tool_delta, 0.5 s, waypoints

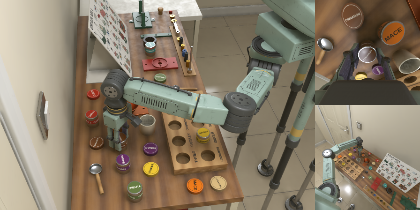R -117 924 787, 0 100 0, 53 0 85, 45. Base. Camera 1817, 1 70 72, 100 -1 0

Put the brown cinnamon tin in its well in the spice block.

R499501486500500500491
